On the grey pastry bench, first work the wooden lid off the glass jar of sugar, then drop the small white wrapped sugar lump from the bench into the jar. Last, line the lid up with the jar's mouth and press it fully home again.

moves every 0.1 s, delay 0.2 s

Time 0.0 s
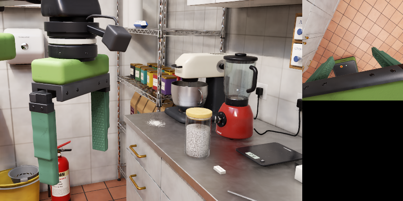C514 R474550356500600500461500408110e457483375

hold
R503500507
R506500518498499498500
R512500534497498497500
R516499548496496496500
R521499558496496495500
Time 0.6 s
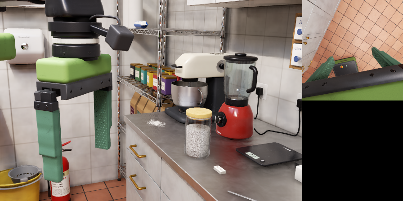C514 R475550361501600498462499408110e457483380

R522499562496495494500
R523498563496495494500
R523498564496494494500
R524498564497494494500
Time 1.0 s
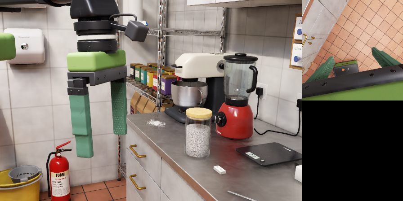C514 R484549384508599493467496406110e458483401

R524498564497494494500
R524497564498494494500
R524497564498494493500
R524497564498493493500
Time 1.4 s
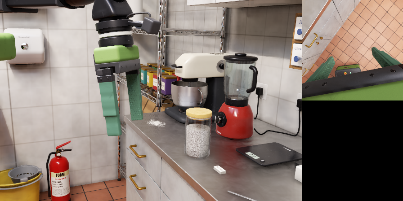C514 R492548405516598490473494404110e460483422

R524496564499493493500
R524496564499492493500
R523496564499492494500
R523496565499492494500
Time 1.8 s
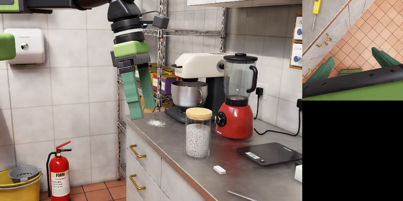C514 R499547423523597489480494402110e461483441

R523496565500493494500
R523495565500493493500
R523495565501492493500
R522495566501492493500
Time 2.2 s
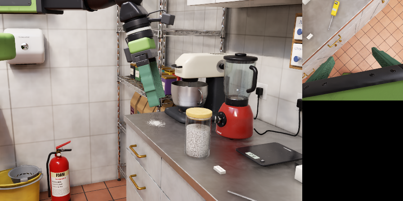C514 R508546448531594490488493401110e462483459

R522495566501492494500
R521495566501492494500
R521495566501492494500
R520494566501492494500
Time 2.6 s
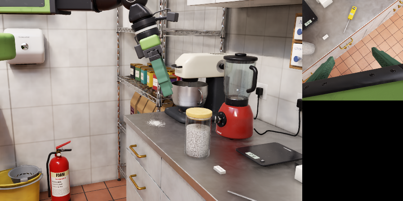C514 R515544470539592493497494400110e464483476

R520494566502492494500
R519494566502492494500
R519494566503492494500
R518493567503493494500
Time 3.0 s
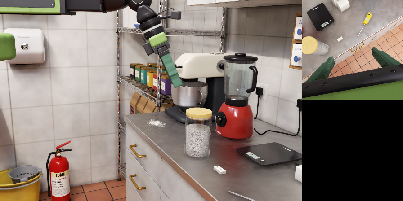C514 R522543492545589498506495400110e466483492

R517493567503493494500
R517493568503493494500
R516493568503492495500
R516493568503493495500
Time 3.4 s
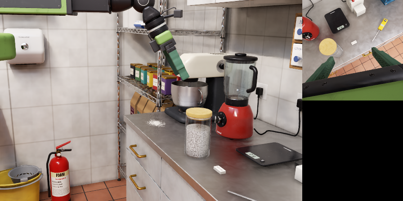C514 R528540514551586504513497401110e468483507

R515493567503493495500
R513493560503494495500
R510494549503495496500
R507496532
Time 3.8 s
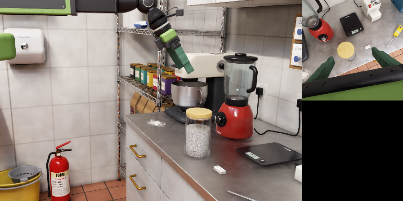C514 R532539534554583510520499402110e471483522

hold
R501499506
hold
R500499500500499500500
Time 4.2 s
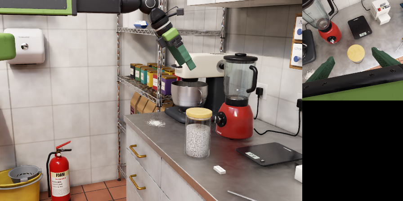C514 R534538542556582513522500403110e472483527

hold
hold
hold
R500500500
R500503500e500504500
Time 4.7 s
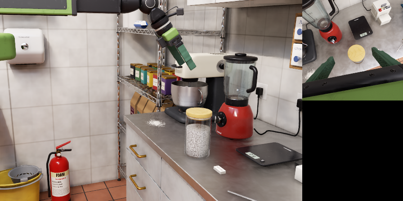C514 R534538542556582513523500403110e472483527

R500509500e500510500
R500517500e500517500
R500525500e501523500
R500532500e503527501
R500536500e505529501
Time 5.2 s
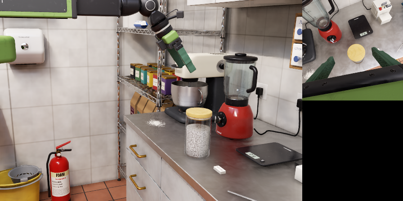C514 R534543542555582513523500403110e472487527

R500534500e503529501
R500534500e502529501
R500532500e500529500
R500533500e501529500
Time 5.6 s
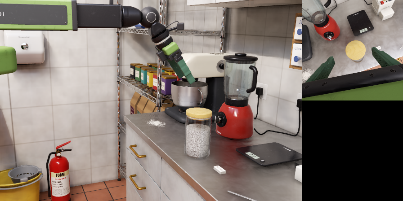C514 R534554542554583513523500403110e473497527

R501532500e500529500
R501533500e501529500
R500533500e501529500
R500532500e500529500
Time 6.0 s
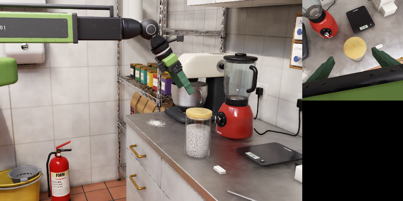C514 R534563542554583513523500403110e473507527

R500533500e500529500
R500532500e500529500
R500530500e498529500
R500525500e495528499
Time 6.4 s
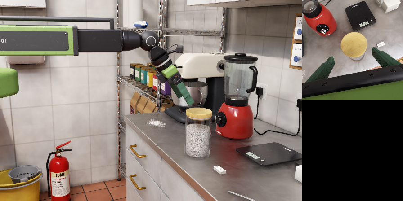C514 R534574542554583513523500403110e473517528

R500518500e496521499
Re498512499
hold
hold
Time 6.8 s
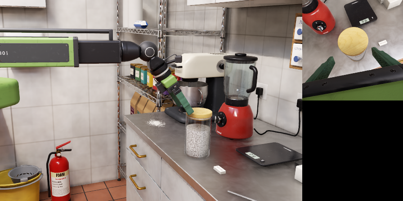C514 R534580542556582513523500403110e472525527

R501500499
R508503498500500502500
R516505497499500504500
R525507499499500505500
R530507502499500505500
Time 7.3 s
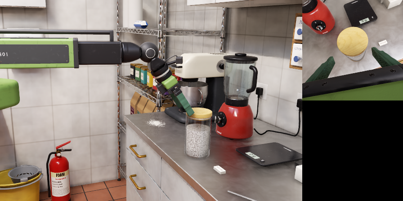C514 R537581541553584513523500403110e475525527

R528506504499500504500
R524504504
R517502503499500502500
R511501503
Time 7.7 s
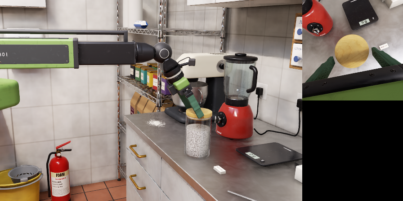C514 R546582542550586512523500403110e487525529

hold
hold
R501500500
hold
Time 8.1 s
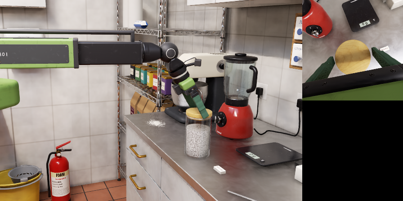C514 R548583543549587511523500403110e491525530

hold
R500500500500500500460
R500500500500500500460
R500500500500500500460
R500500499500500500490
R500500499501500500490
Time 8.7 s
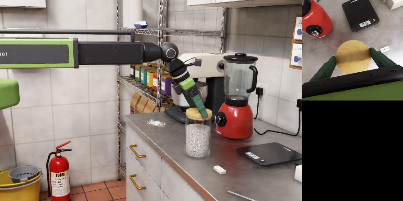C514 R548583543549587511523500403098e491525530

R500500499501500500490
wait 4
R500498500
R500492500e499493500
R500484500e499485500
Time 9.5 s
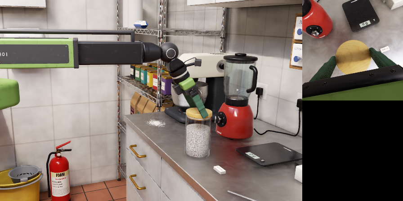C514 R548583543549587512523500403098e491524530

R500481500e499481501
R500483500e499484501
Re499491501
hold
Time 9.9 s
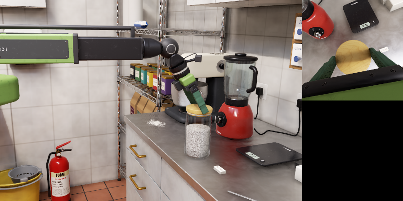C514 R548577543549587512523501403098e491519529

hold
hold
R496500510500499500500
R492500523500497500500
R487500538500495500500
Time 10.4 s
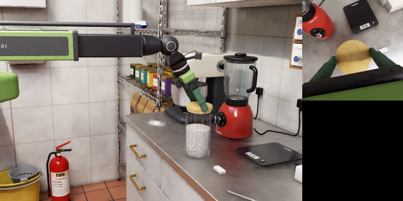C514 R547576544549586512524501403098e491518530

R483500548500494500500
R480500556500492500500
R479500559500492500500
R480500555500492500500
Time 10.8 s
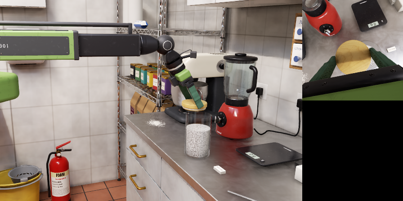C514 R542576560548587515531500405098e487518541

R483500547500493500500
R487500535501495500500
R491500525501496500500
R495500516
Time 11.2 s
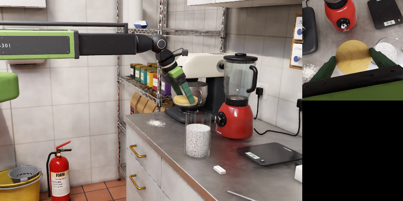C514 R536576575547587519537500407098e482518553

hold
hold
hold
hold
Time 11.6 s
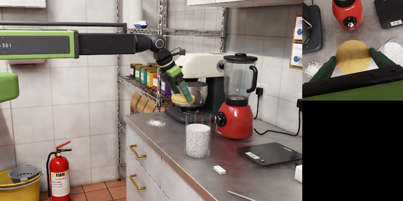C514 R536576578546587520539500408098e482518555

R500501499
R500505499e499506500
R500512500e499512500
R500519500e499520501
R500527500e501524502
R500533500e503527502
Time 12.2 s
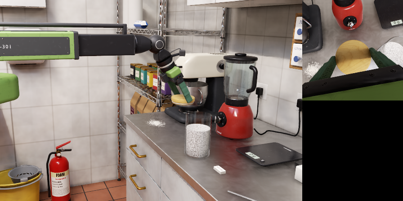C514 R536579578546586520539500408098e481522555

R500535500e504529502
R500535500e503529502
R500534500e501529501
R500534500e501529501
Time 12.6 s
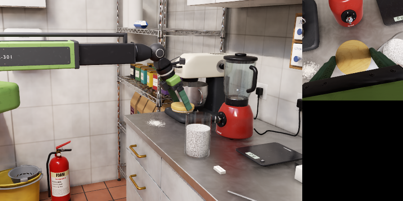C514 R536590578545587519539500408098e482531556

R500533500e500529501
R500532500e500529500
R500533499e500529500
R500533499e500529501
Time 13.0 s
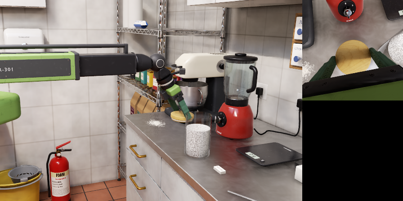C514 R536600578545587519539500408098e482541556

R500533500e501529501
R500533500e500529501
R500532500e500529501
R500532500e500529500
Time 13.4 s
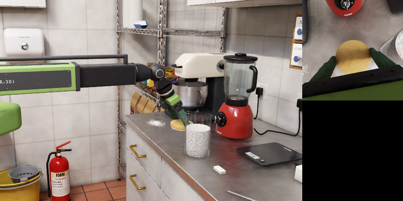C514 R536608578545587519539500408098e482551556

R500529500e498529500
R500524500e496526499
R500516500e497518499
hold
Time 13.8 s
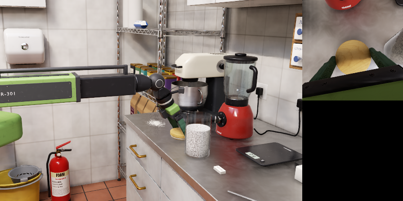C514 R536618578546587519539500408098e482561555

hold
hold
R500500500500500500512
hold
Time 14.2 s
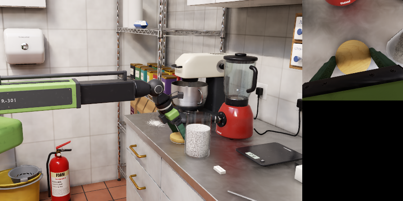C514 R536621578546586520539500408098e481563555

hold
hold
R500500499
R495499497500500499500
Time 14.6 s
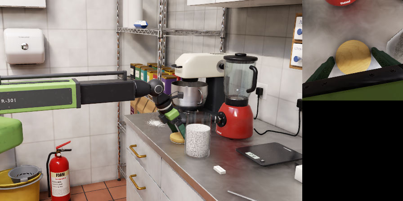C514 R535621578546586520539500408110e481563555

R489498495501500498500
R480495492501500496500
R473494489502500495500
R467492484502500494500
R464491479503500493500
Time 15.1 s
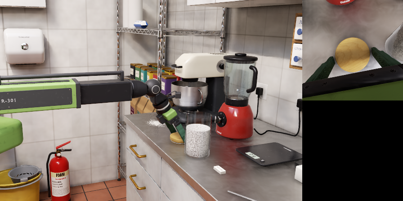C514 R531620577549585520539500408110e474563553

R468491467503500494500
R476492455502500495500
R490495444
R503498439
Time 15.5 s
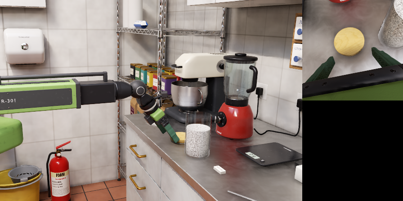C514 R520617568555580523539500408110e459563542

R513501436
R517502435500501501500
R518502435
R518502436499501501500
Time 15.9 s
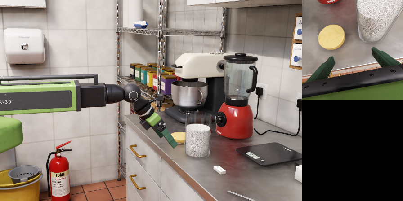C514 R521616548556579524539500408110e460563524

R522501437
R528501440499501501500
R536501445
R543501451
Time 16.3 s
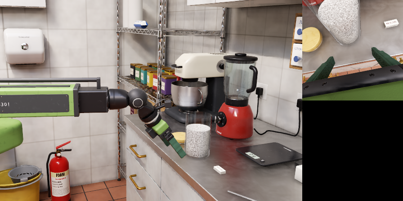C514 R529617525555580523538500408110e467563507

R548501458
R549500465
R544500472
R537499479
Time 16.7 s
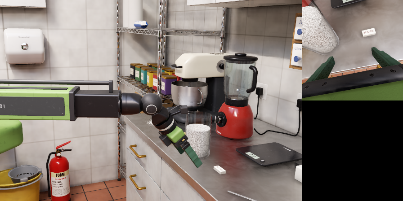C514 R541617511555581523538500408110e482563495

R527499485
R520499490
R512499493
hold
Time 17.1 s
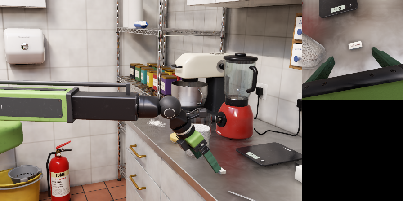C514 R553617504555581523538500408110e492563490

hold
hold
R500500500
hold
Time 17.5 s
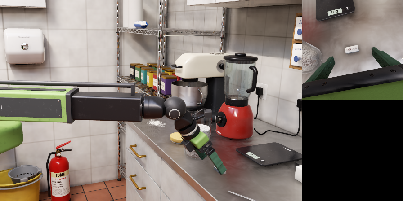C514 R555617503555580522538500407110e494563489

R502502501499500502460
R506506503498500505460
R511510504497500508460
R514513506496500510472
R515513506496500510500
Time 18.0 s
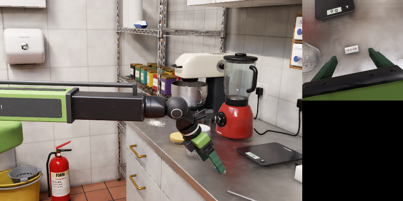C514 R557619503551583521538500407078e498563490

R512511506496500509500
R509509504497500507500
R506506503498500505500
R505504502498500503500
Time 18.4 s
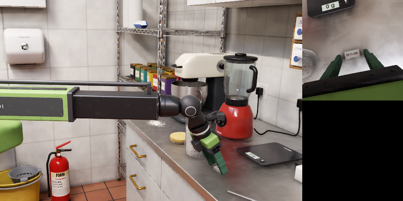C514 R561623505542589517538500407065e508563494

R503503501499500502500
hold
hold
hold
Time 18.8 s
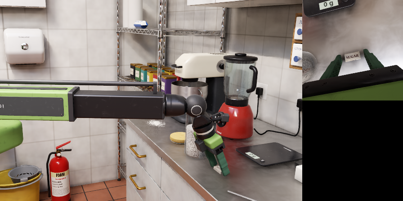C514 R563624506539590516538500407065e511563495

R500499500500500500476
hold
hold
R500500500
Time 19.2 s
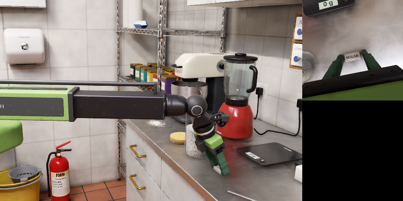C514 R563624506539591516538500407045e511563495

hold
R500500500500500500494
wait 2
R500499500
R500496500e500496500
R500489500e500490500
R500481500e500482500
R500474500e499476499
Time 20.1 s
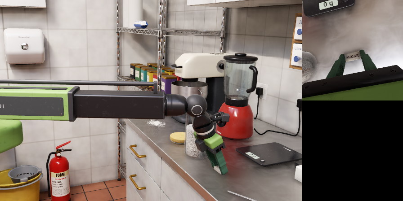C514 R563623506539591516538500407044e511562495

R500467500e497472498
R500464500e495471498
R500465500e496471498
R500465500e497471499
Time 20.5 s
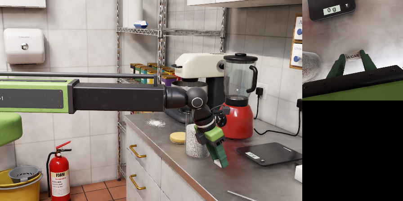C514 R563615506540590516538500407044e510553495

R500466500e499471499
R500466500e499471499
R500467500e500471499
R500467500e499471499
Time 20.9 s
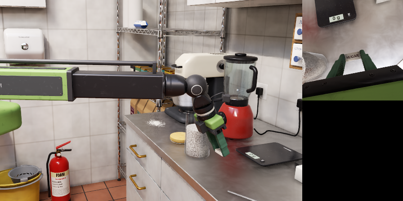C514 R563605506541590517538500407044e510543495

R500467500e499471500
R500466500e499471499
R500466500e499471499
R500467500e499471499
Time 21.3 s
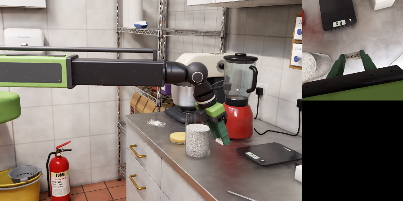C514 R562595506541590517538500407044e510533495

R500470500e502471500
R500476500e504474501
R500484500e503482501
hold
